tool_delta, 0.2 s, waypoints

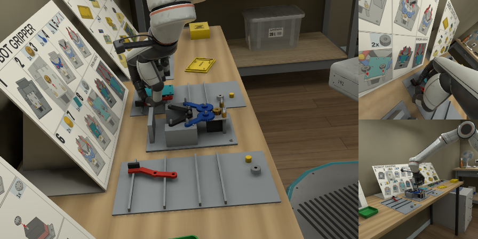R -113 440 855, 0 100 0, -49 0 87, 0, tips 24 53 155, 26 79 156, 9 62 91, -14 58 82, -31 58 74. Camera 1255, -4 50 87, 100 9 0

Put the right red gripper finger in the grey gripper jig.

R502490486501500500500t501509496i501493496m500502498r499502498l500501498
